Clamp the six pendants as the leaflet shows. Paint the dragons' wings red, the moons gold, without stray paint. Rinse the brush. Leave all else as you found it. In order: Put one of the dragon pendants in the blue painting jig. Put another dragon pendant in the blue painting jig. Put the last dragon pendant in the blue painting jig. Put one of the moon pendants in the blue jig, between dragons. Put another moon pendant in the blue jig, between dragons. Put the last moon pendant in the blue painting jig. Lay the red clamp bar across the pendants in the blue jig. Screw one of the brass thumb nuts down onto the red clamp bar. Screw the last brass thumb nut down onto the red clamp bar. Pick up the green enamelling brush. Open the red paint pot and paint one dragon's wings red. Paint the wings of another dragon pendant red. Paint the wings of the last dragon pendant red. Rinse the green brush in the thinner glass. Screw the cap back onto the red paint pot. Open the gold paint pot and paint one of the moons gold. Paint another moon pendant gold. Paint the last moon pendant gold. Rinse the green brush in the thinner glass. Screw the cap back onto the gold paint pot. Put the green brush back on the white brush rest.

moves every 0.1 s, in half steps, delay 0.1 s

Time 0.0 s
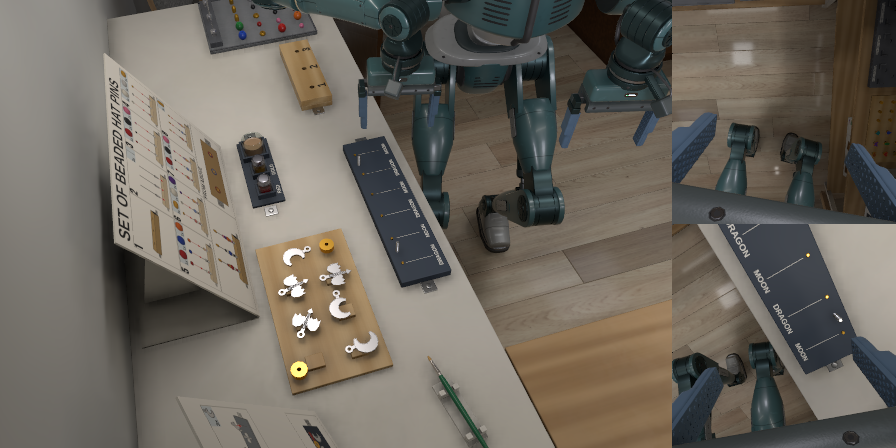C551 R521680459500600500400500500110e468636509 L604668431500600500400500499110e664624474

hold
B501501498
B503503492
B507506484
B510510476
B514513469
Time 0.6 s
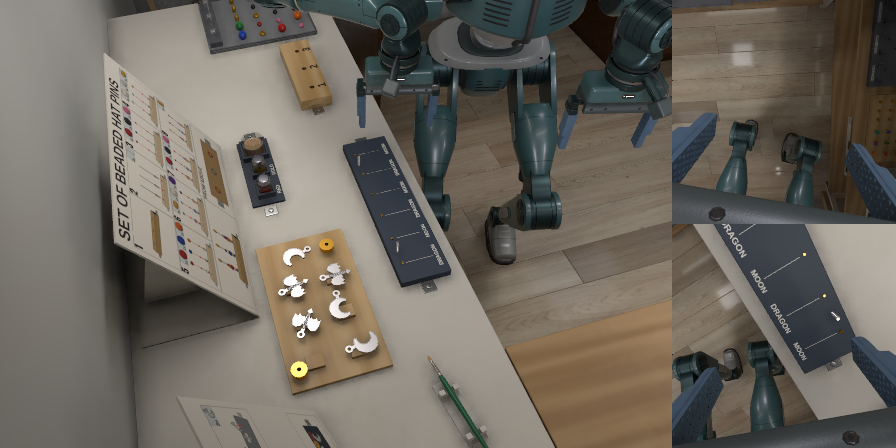C551 R520680460500600500400500502110e468636511 L602668430500600500400500501110e663624471

B517516461
B520519454
B522522447
B525524441
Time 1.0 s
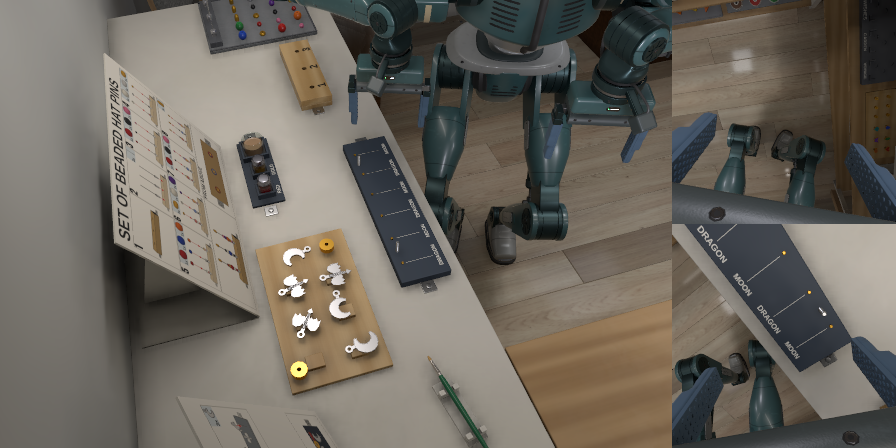C551 R517680461500600500401500513110e470636518 L594668422500600500401500512110e660624457

B528525435
B531527431
B533529426
B535530422
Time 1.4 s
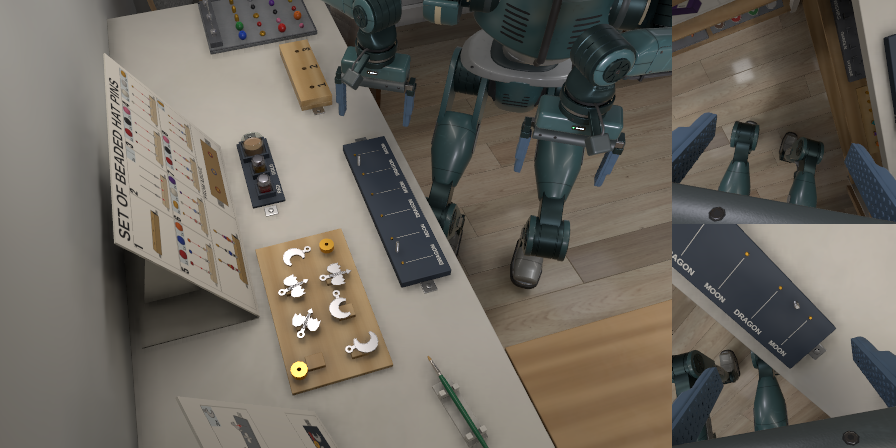C551 R510680465500600500405500532110e475636530 L580668412500600500405500531110e650624434

B536531419
B537532417
B537533416
B537533415
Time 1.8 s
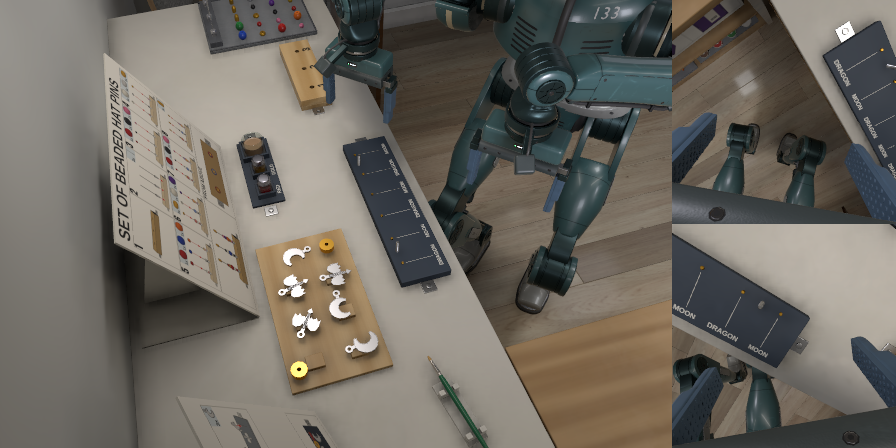C551 R504680471500600500415500553110e485636542 L558668404500600501415500552110e632624408

B538533415
B538532416
B537532417
B535531419
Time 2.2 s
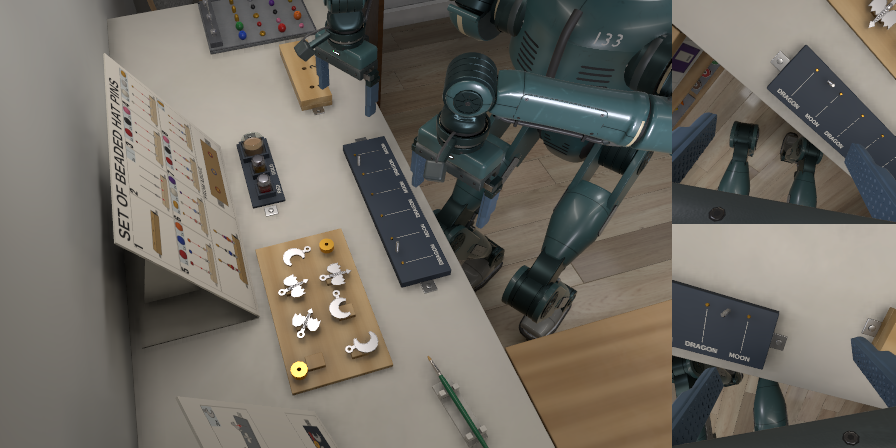C551 R499680479500600500431500572110e498636553 L535668400500600500431500572110e607624386

B534530423
B532529426
B530527431
B528525436
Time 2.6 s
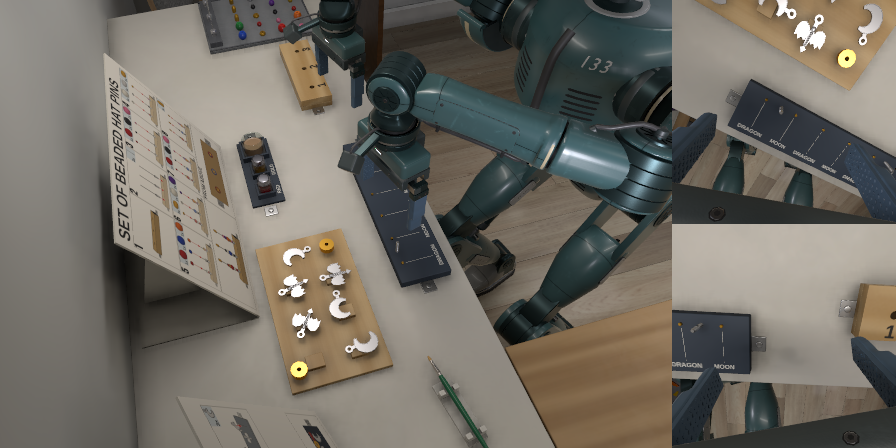C551 R496680488500600500450500586110e512636560 L513668403500600500449500586110e580624372

B526523442
B523521448
B519518455
B516515462
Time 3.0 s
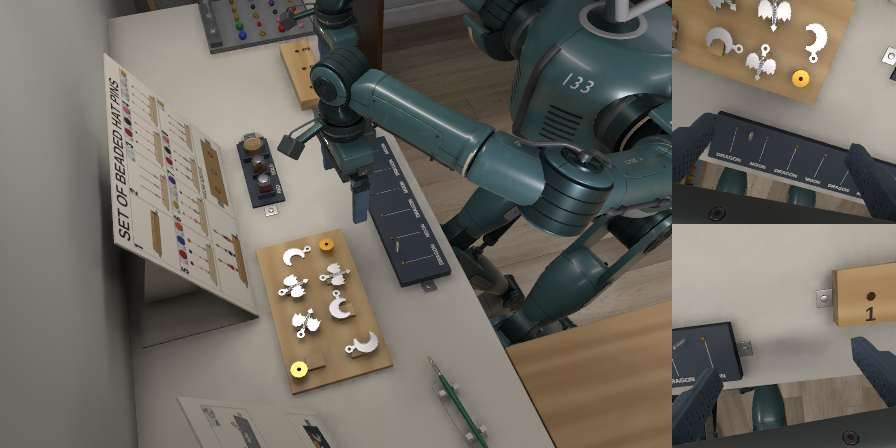C551 R495680495500600500466500594110e523636562 L496668408501600500465500594110e558624366

B513512469
B509509477
B506506485
hold
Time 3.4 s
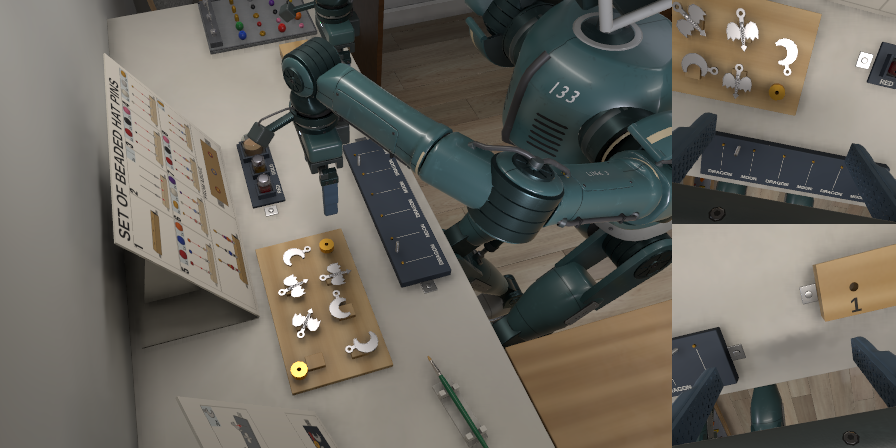C551 R495680499500600500475500597110e530636563 L488668412501600500474500597110e545624365

hold
hold
hold
hold
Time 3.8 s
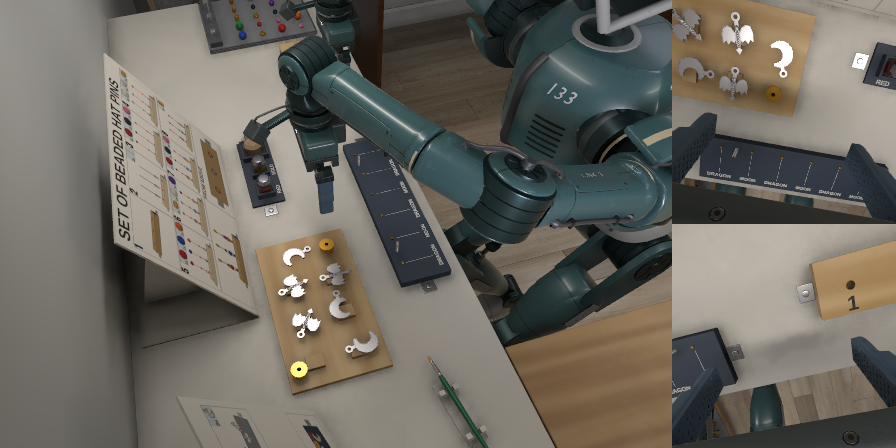C551 R495680499500600500476500597110e531636563 L487668413500600500475500597110e544624365

L494524465500476500487
L489546429500450500474
L485558414500440500500
L484556416500440500470
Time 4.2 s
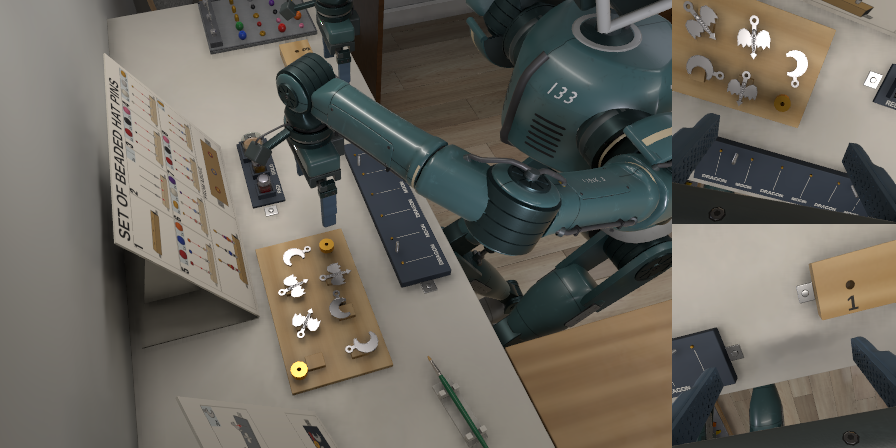C551 R495680499500600500476500597110e531636563 L486673405500600500458500591101e545626360

L486556416500440500500
L485556414500440500475
L485556414500440500500
L485556420499442502488
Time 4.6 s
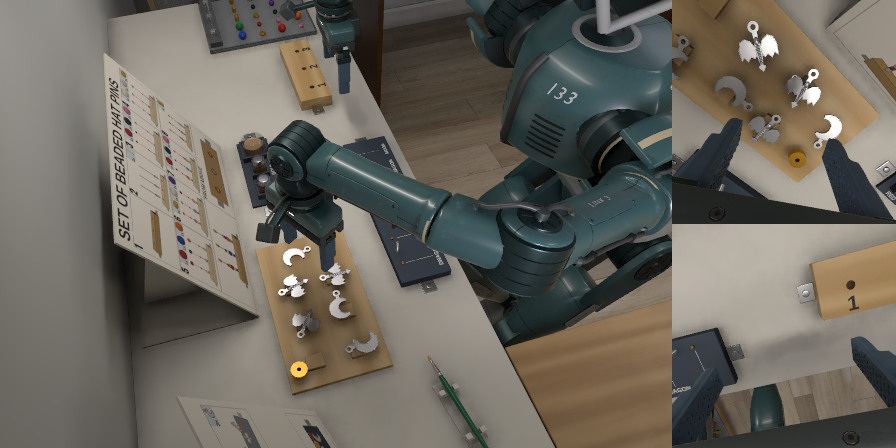C551 R495680499500600500476500597110e531636563 L483685387501600500423500564065e548632351

L488562438499454502500e508522480
L494562458500470500500
L496540478500484500500
hold
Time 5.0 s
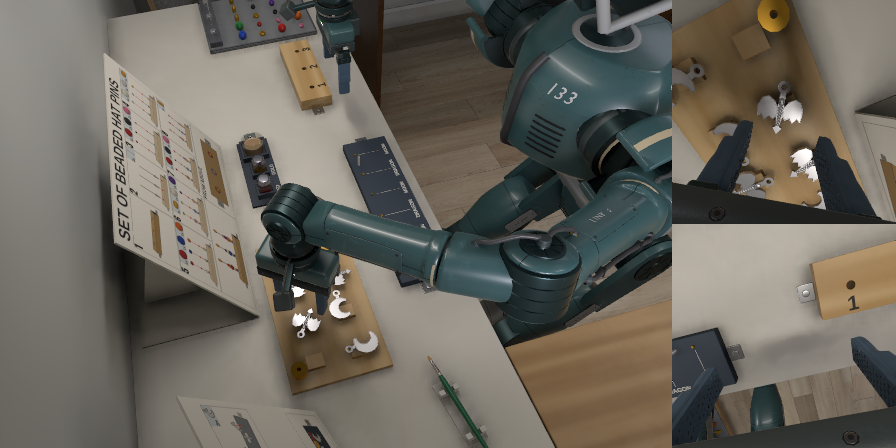C551 R495680499500600500476500597110e531636563 L481697374500600501406500535053e550637346

L500500500
hold
L500504500
L503524497
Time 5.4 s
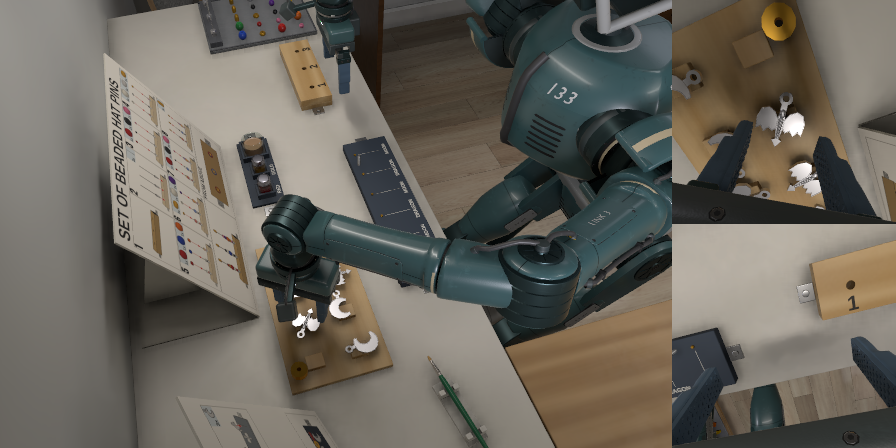C551 R495680499500600500476500597110e531636563 L481699373500600501405500532053e551638346

L506544494
L504534493
hold
L500500500
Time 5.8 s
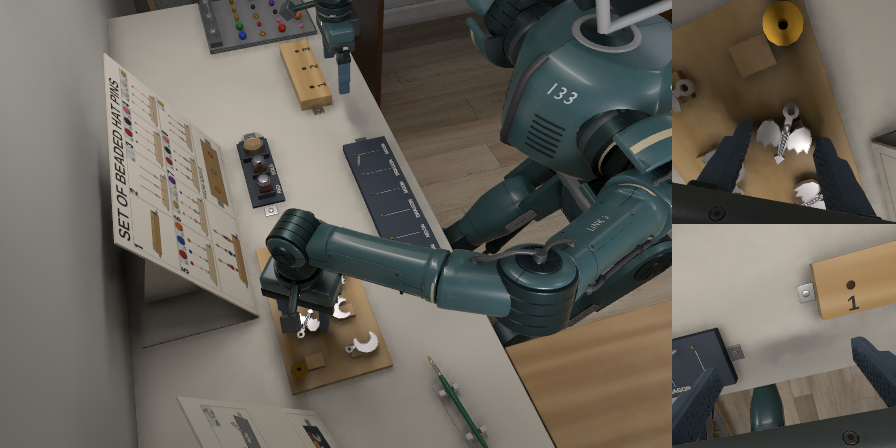C551 R495680499500600500476500597110e531636563 L482706372500600500405500533053e551641345

L500500500500500500488
hold
hold
hold
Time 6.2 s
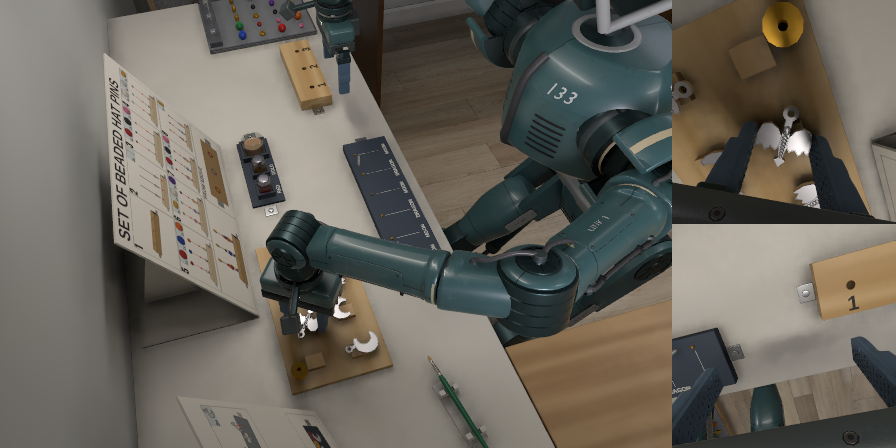C551 R495680499500600500476500597110e531636563 L482706372500600500405500533044e551641345

hold
hold
R531498541500516500500 L505458510498502499500
R556498576500530500500 L509422524498508499500
R545498562497524501500 L522432557499518502500
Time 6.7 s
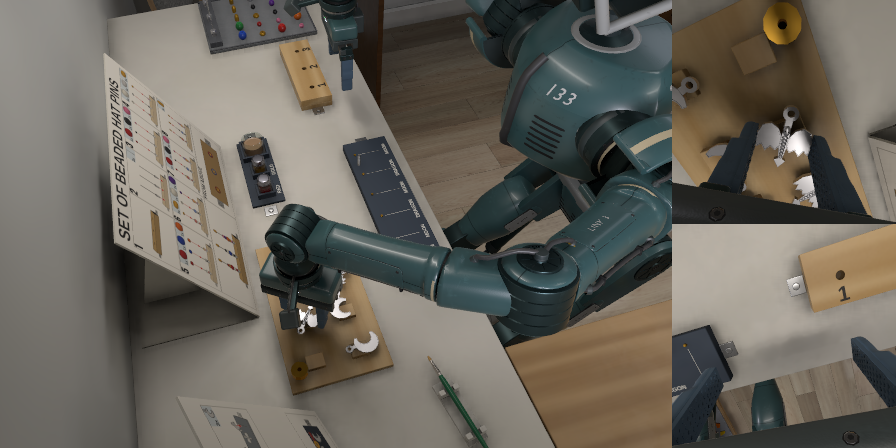C551 R499680504500600501483500599110e533637566 L482700373500600500406500534044e551639345

R516500522500510500500 L533474583500528500500
L537498597501534498500e490484520
L539500602501534498500e483486526
L541498605500534500500e480488531
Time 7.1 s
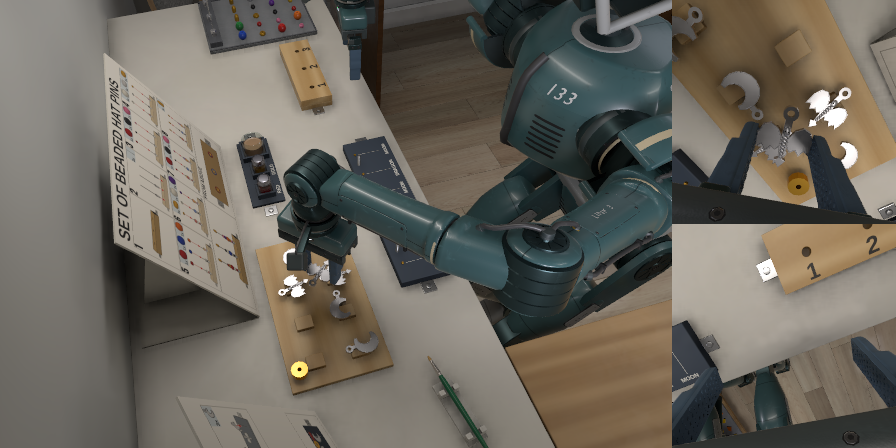C551 R503680510500600500491500600110e540641572 L489694390500600500415500553044e550634347

L539500602500534500500e479490533
L539500602502534501500
L539500602503534499500
L539500602501534498500
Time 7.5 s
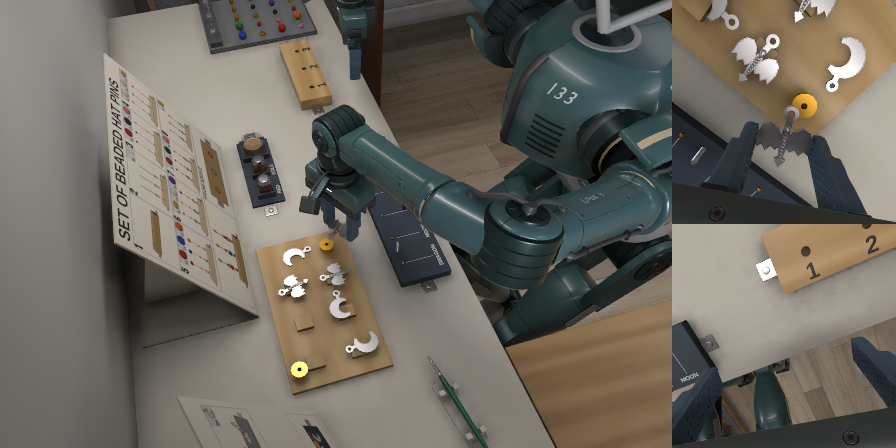C551 R503680510500600500491500600110e540641572 L497694412499600500431500572044e546632354

L540502600500534500500
L539500602500534500500
L540500600500534500500
L539500602501534498500e477494573
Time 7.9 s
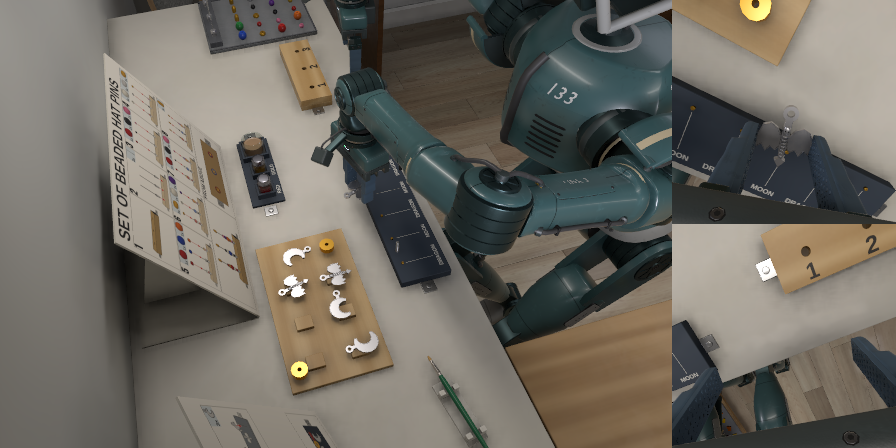C551 R503680510500600500491500600110e540641572 L505694434500600499451501587044e540631366

L539504598503534499500
L530522578502528501500
L521538555502518501500
L510530528500508500500
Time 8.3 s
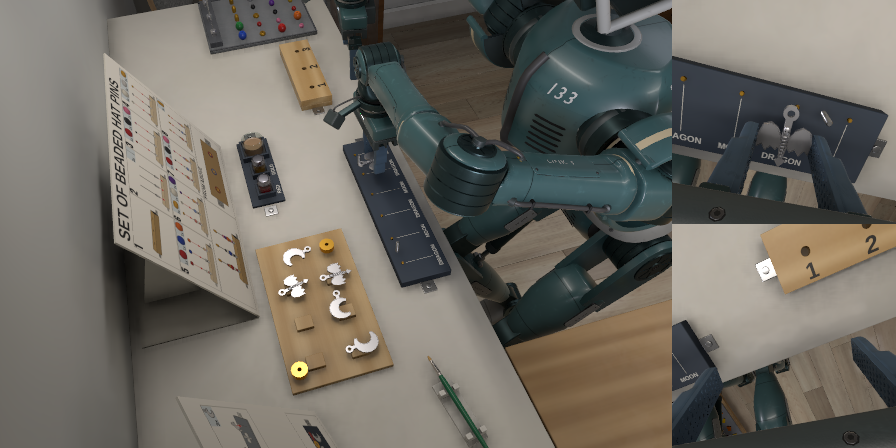C551 R503680510500600500491500600110e540641572 L512697453500600500471500596044e535631381

hold
hold
hold
hold
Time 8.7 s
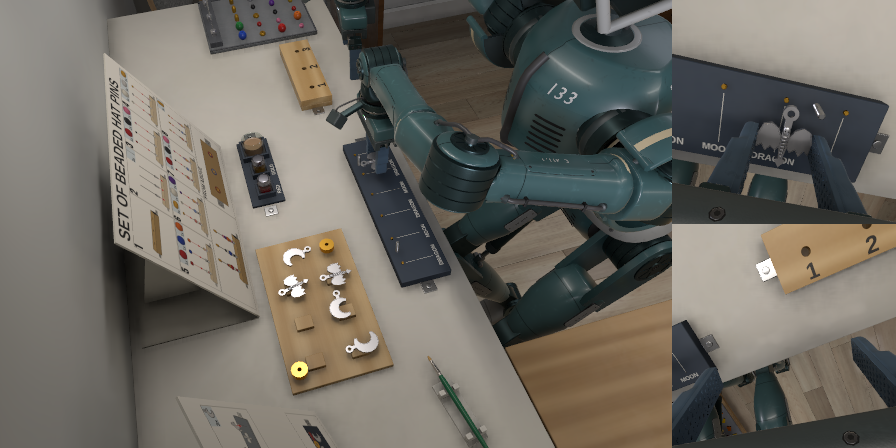C551 R503680510500600500491500600110e540641572 L513700455500600500473500596044e534633384

L499514496
L498526493
L499528496
L501522498
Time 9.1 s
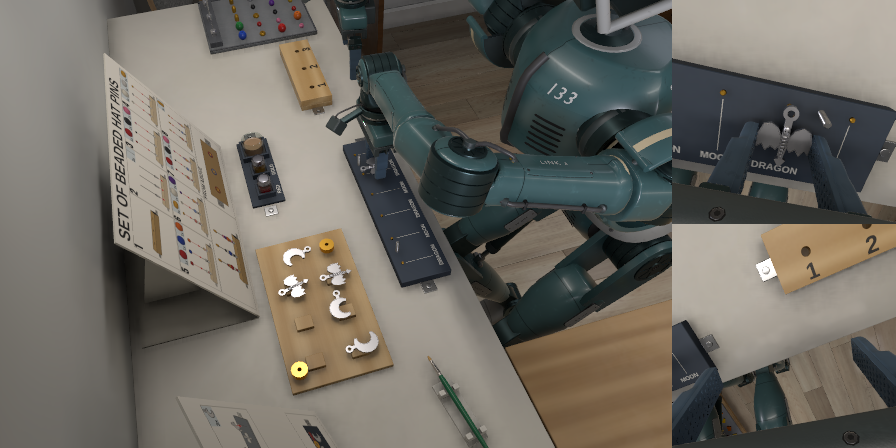C551 R503680510500600500491500600110e540641572 L513703454500600500473500596044e534635384

hold
L500504500
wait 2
L500502500500500500507
hold
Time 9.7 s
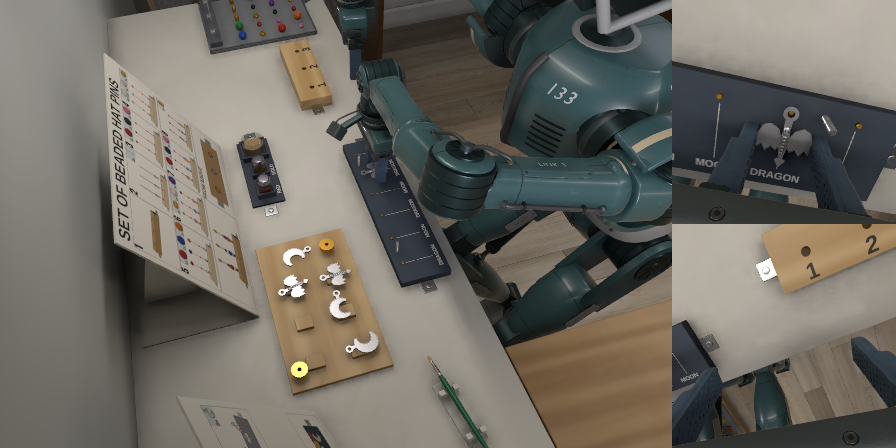C551 R503680510500600500491500600110e540641572 L513705454500600500473500596044e534636384

hold
hold
L497480495
L493440489
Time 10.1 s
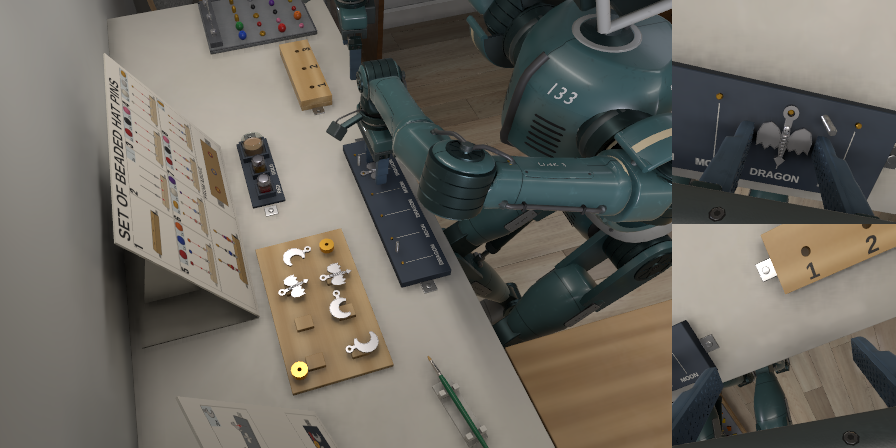C551 R503680510500600500491500600110e540641572 L513705454500600500473500596051e534636384

L480428469502496501500
L465454439500494500500
L451484416500492500500
L446498410500490500500
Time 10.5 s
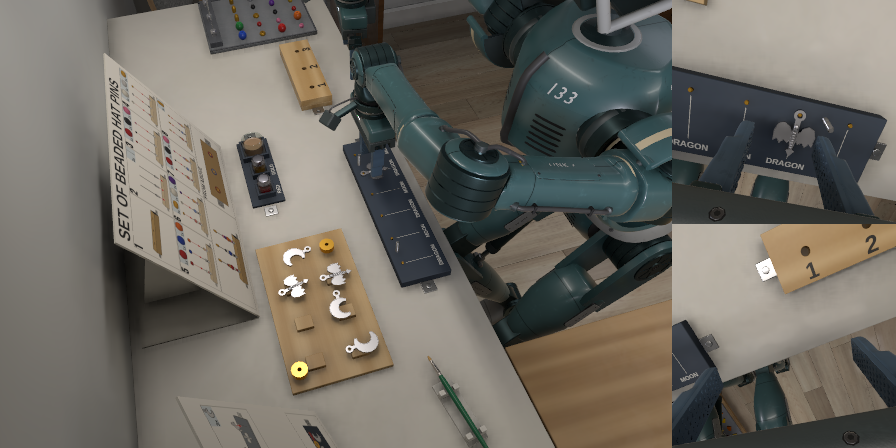C551 R503680510500600500491500600110e540641572 L509694447500600500471500596051e536632378

L446502410500490500500e517504447
L446500410498490499500
L447500408498490499500
L447500408500490500500
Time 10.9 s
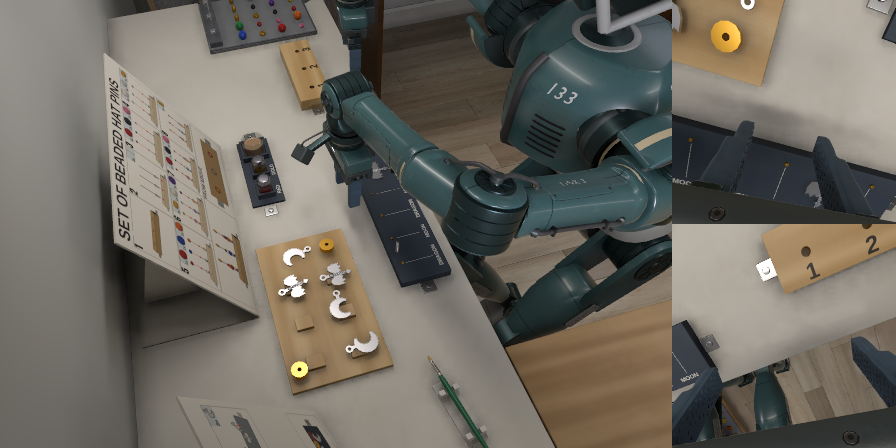C551 R503680510500600500491500600110e540641572 L498694428500600500464500593051e539633366

L447500408500490500500
L446500410499490502500
L446502410497490501500
L448502411498490499500
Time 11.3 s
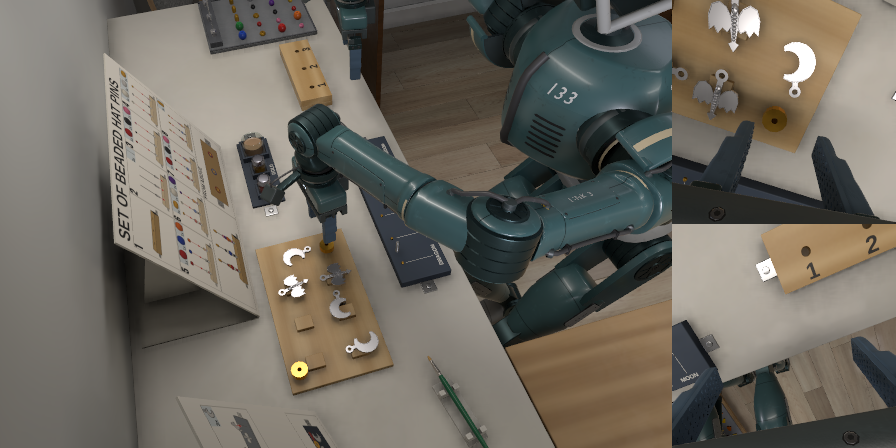C551 R503680510500600500491500600110e540641572 L487694408500600501457499590051e542635358

L454512421500492500500
L463530438500494500500
L478534464
L490520486499498502500
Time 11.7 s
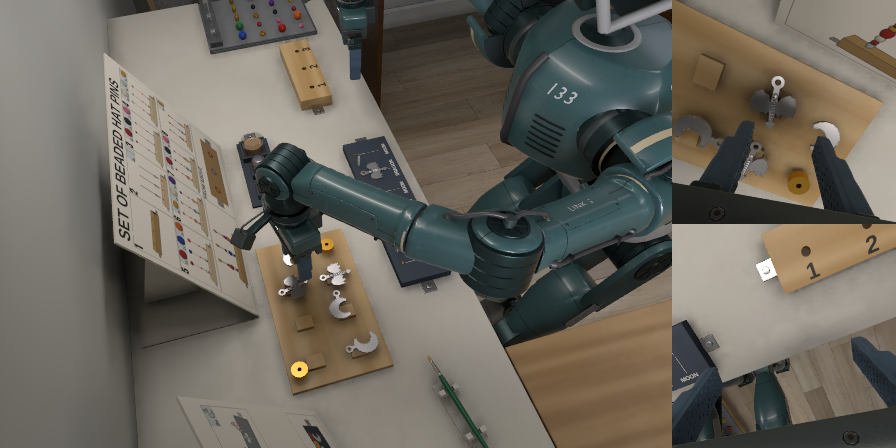C551 R503680510500600500491500600110e540641572 L477697392501600500452500588051e543639356

hold
hold
hold
L504522495
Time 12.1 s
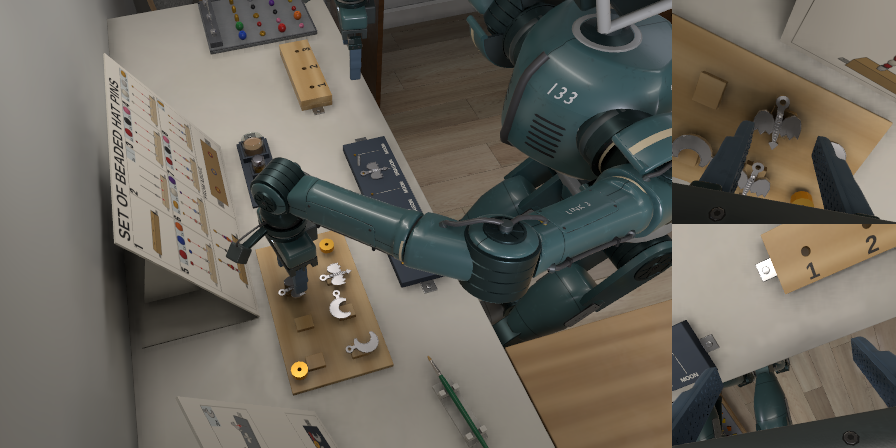C551 R503680510500600500491500600110e540641572 L476699390500600500451500587051e543641356

L507542490500498500500
L505536491
hold
L499500502
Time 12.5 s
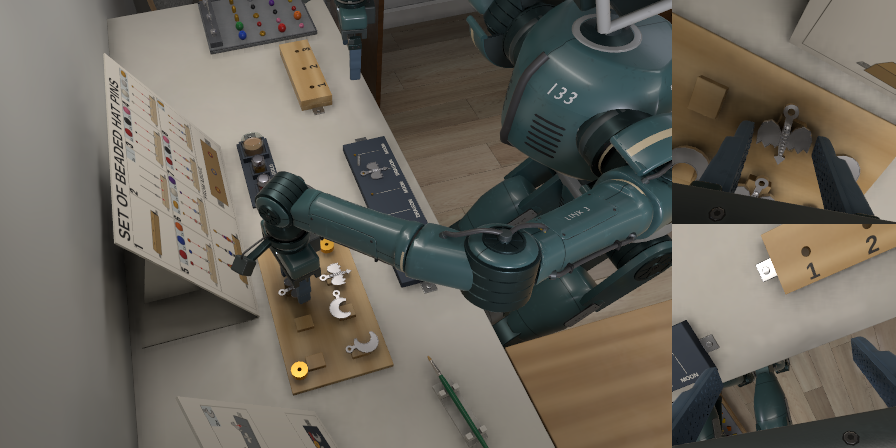C551 R503680510500600500491500600110e540641572 L477705388500600500451500587051e543643354

L499500502500500500490
hold
hold
hold
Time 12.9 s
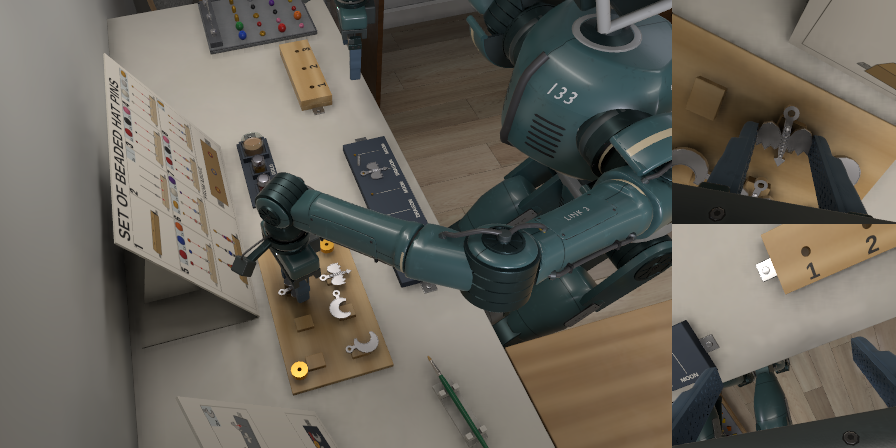C551 R503680510500600500491500600110e540641572 L477705388500600500451500587044e543643354

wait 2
L505460504e504474501
L515426511500502500500e511456497
L538434533500506500500
L561470553500510500500
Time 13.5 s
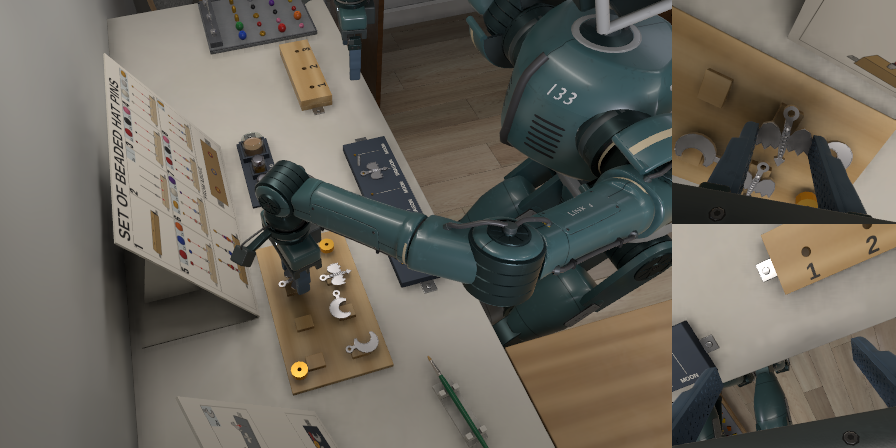C551 R503680510500600500491500600110e540641572 L478698390500600500451500587044e544639354

L574490565500512500500
L576496566500512500500
L577500568501512498500
L577500568501512498500
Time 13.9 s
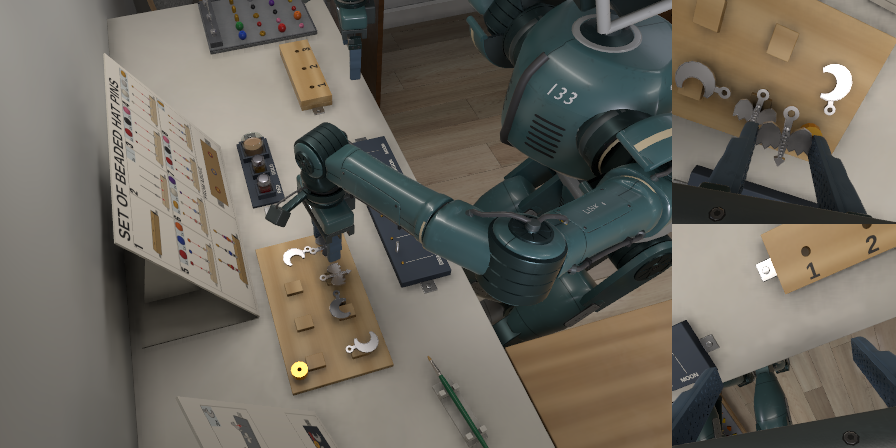C551 R503680510500600500491500600110e540641572 L492694402499600500458500591044e547635351

L577500568500512500500e500482508
L576500566500512500500e498478514
L576502566501512498500
L573508562501512498500
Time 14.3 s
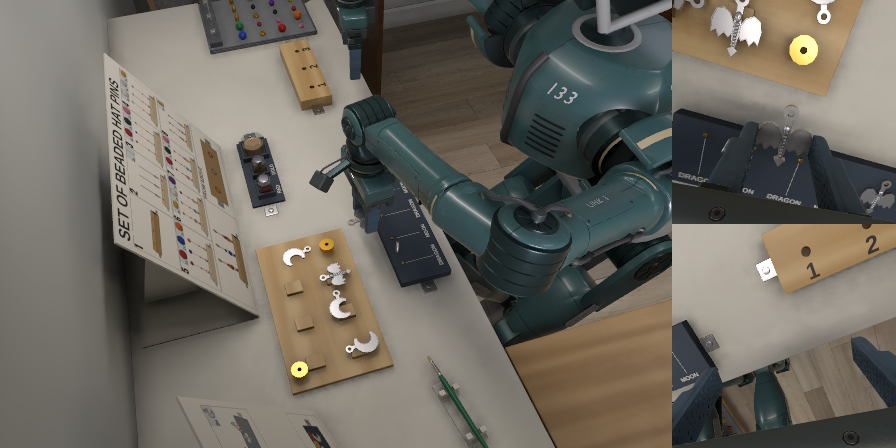C551 R503680510500600500491500600110e540641572 L508694416499600500466500594044e547631353

L554526548501508498500
L534542532503506499500
L515536513
L505514504
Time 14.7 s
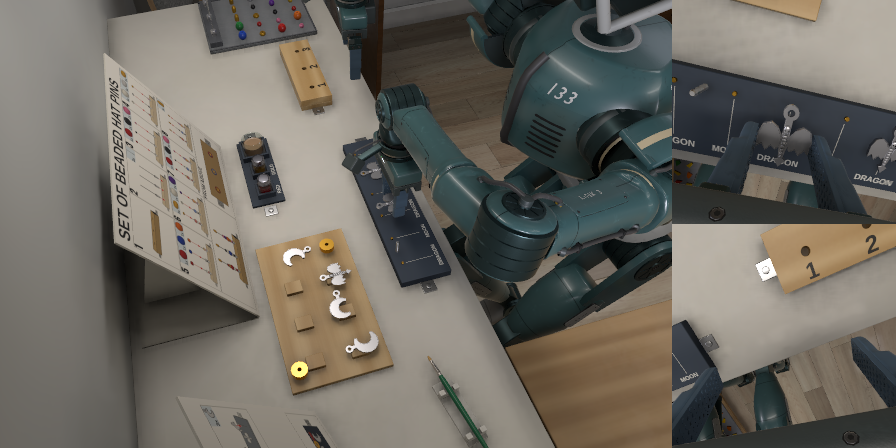C551 R503680510500600500491500600110e540641572 L520699427500600500472500596044e544632357

hold
hold
L500512500
L500522500
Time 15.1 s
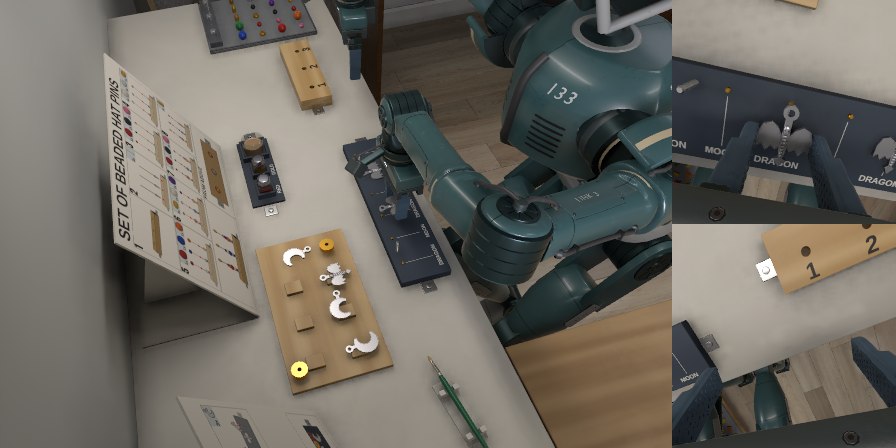C551 R503680510500600500491500600110e540641572 L521701427500600501473500596044e544633357

L500524500
L499518502
L499512502
L500504500
